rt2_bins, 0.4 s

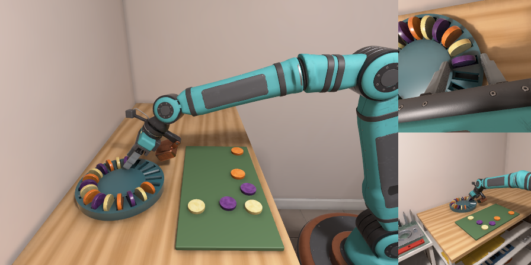R 949 -112 43, 63 3 -78, 6 -100 0, 58. Base. Camera 757 515 455, -5 -89 -45, -100 5 1

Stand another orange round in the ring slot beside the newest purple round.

0 117 125 152 127 140 152 121 128 128 128
